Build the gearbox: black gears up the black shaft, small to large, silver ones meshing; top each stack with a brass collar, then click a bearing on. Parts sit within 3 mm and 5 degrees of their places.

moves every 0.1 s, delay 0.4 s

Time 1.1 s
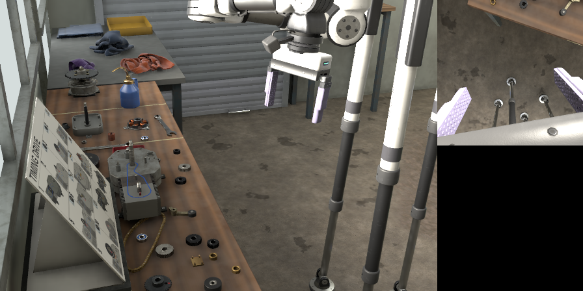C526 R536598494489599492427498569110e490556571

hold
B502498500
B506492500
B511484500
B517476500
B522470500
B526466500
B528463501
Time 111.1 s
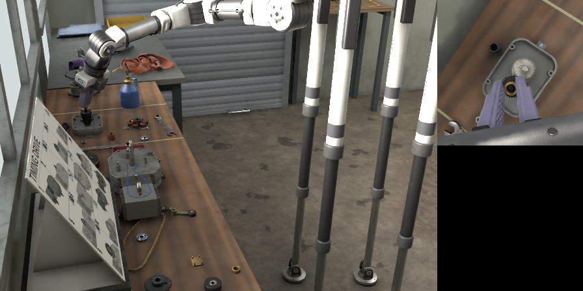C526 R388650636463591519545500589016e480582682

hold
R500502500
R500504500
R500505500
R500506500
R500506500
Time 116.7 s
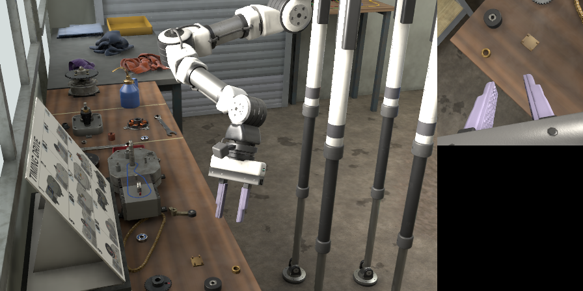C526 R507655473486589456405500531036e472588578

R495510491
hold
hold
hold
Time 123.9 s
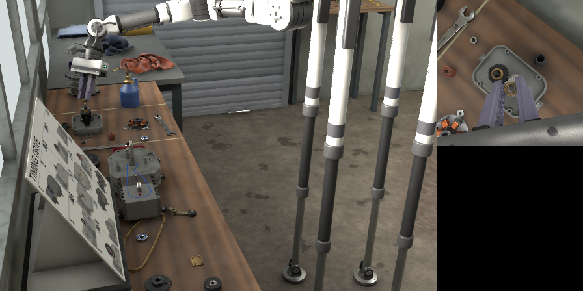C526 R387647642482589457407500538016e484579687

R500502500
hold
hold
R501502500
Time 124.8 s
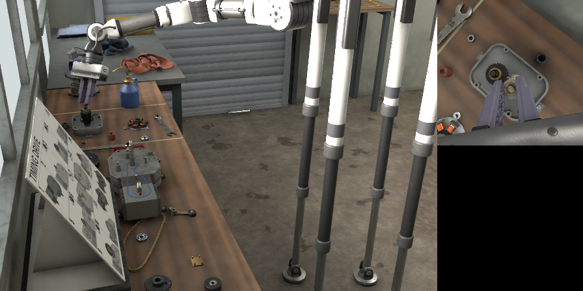C526 R387651642482589457407500538016e484581687

hold
hold
R500502500
R501501500501500500513
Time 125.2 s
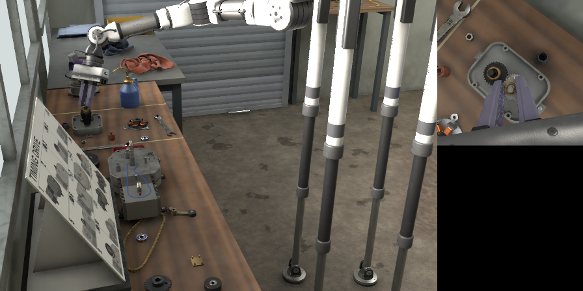C526 R387653642482588456407500538016e484583686

hold
hold
hold
hold
hold
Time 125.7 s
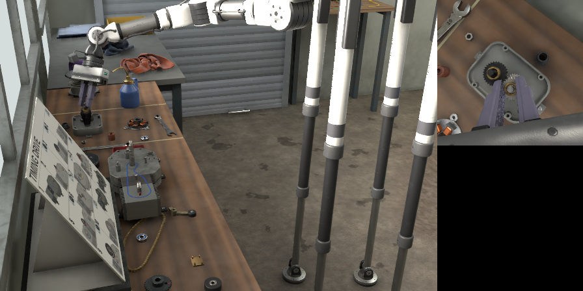C526 R387653642482588457407500538016e484582686

R500497501
R501487503
R505477505500501500514
R518479498500504500500
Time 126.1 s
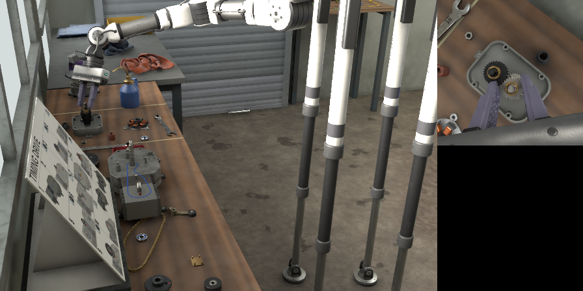C526 R387654642482588457407500538029e484583687

R531488490500508499500
R532497486501513499500
R528503486501516499500
R526506485501517499500
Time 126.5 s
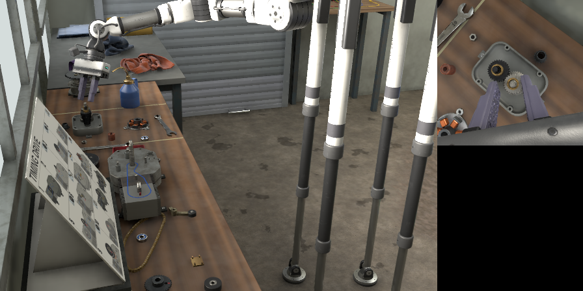C526 R390647643481588457408500540029e488578691

R525506486501518499500
R524506487501518499500
R524506486501518499500
R524506487501519498500
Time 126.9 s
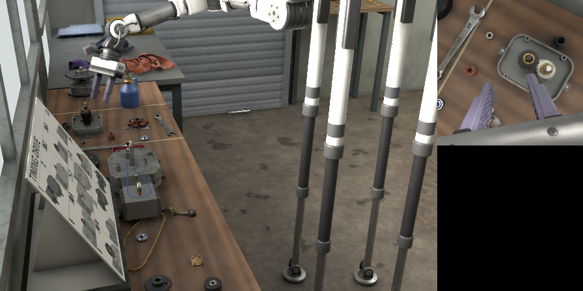C526 R403647637473589464419500559043e497570698

R524506487500519498500
R524505487500518499500
R524505487501518498500
R524506487501519498500
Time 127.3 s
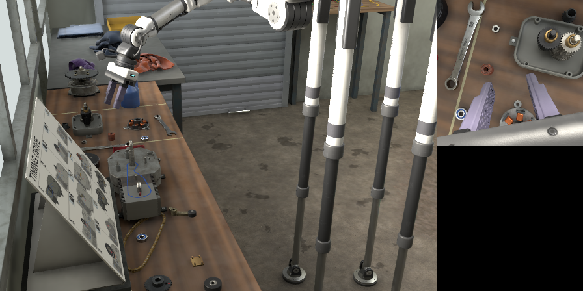C526 R414649631466590474439499579043e499560699

R524506486500519498500
R524506486500518498500
R524507487500518498500
R524514487500518499500
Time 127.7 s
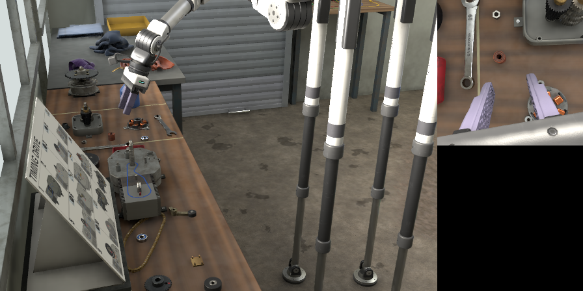C526 R425652625462591485462499592043e498558698

R522520487500516499500
R512523491500510499500
R503522497
R499514500
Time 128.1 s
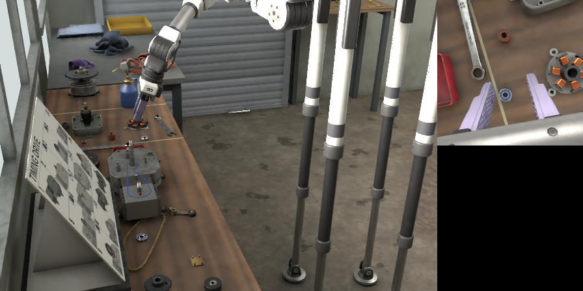C526 R435655620462592495488500599043e495564697

hold
hold
R500500500
R500501500
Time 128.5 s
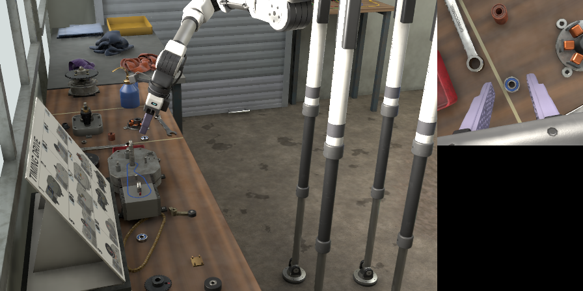C526 R438664617462593499497500600043e492572695

R500508500
R499515500
R499515499
R500511499
R500506500
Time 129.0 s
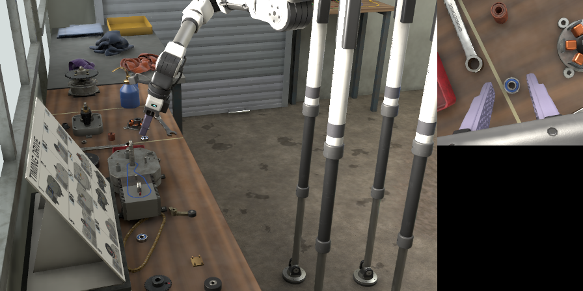C526 R438665617462593499497500600043e492573695

hold
hold
R500499500500500500460
R500499500500500500460
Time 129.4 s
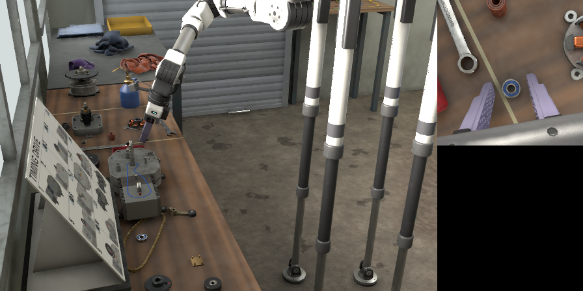C526 R438670617462593499497500600043e492577694

R500500500500500500460
hold
R500500500500500500469
hold
hold
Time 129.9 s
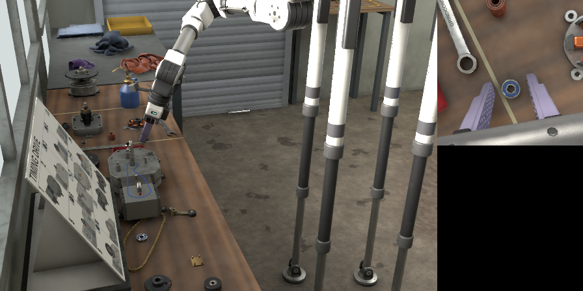C526 R438670617462593499497500600031e492577694

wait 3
R500487500e499487500
R497473501500501500500
R485467506500505500500
R472468511500509500500
R461474516500512500500
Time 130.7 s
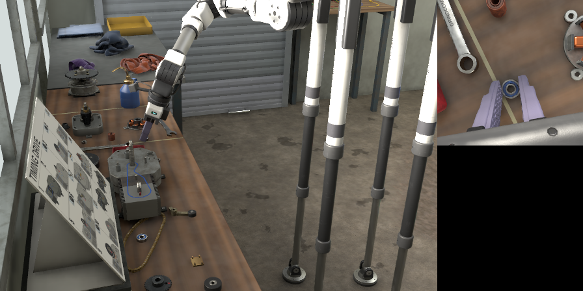C526 R438670617462593499497500600023e492575694

R456479518500514500500
R453482519500515500500
R453482519500515500500
R453482518500515500500
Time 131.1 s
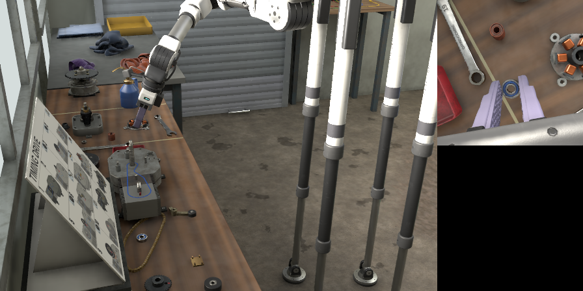C526 R429656620462593502506500600023e491567693

R453483519500515501500
R454486518500513501500
R457491517500510500500
R471503512500506500500
